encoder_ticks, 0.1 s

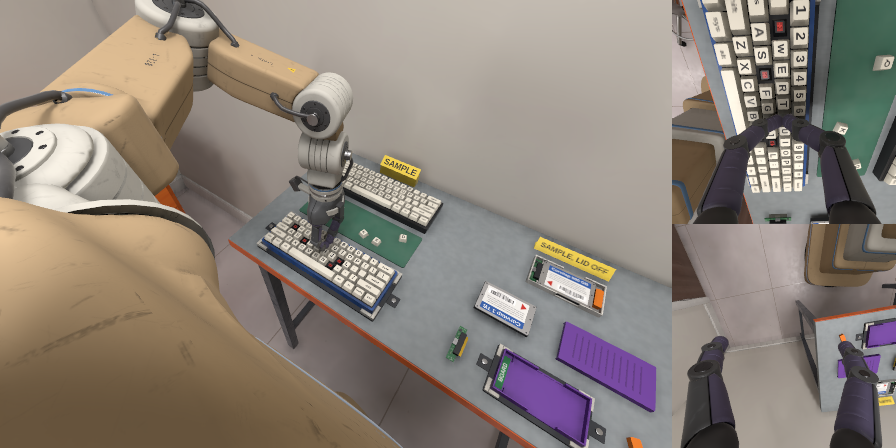R joints -25 132 19 115 -61 28 49, 325 -427 220, 0 0 -100, 0 100 0, 126, tips 0 -74 146, 0 74 147. L joints 96 57 -114 117 -71 -7 -19, 314 357 49, 1 0 -100, 98 22 1, 0, tips 0 6 146, 0 -8 147. Torso joints 555. Base. Head 48 50. Camera 67 56 570, 43 48 -77, 74 -67 0
1768,3548,2268,3361,1348,2366,2609,126,0,-74,146,0,74,147,3136,2699,749,3383,1244,1970,1830,0,0,6,146,0,-8,147,555,0,0,2048,2594,2618

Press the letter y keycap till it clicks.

1764,3552,2270,3357,1349,2369,2608,126,0,-74,146,0,74,147,3119,2693,744,3367,1259,1961,1820,0,0,-18,133,0,27,125,554,0,0,2048,2592,2617
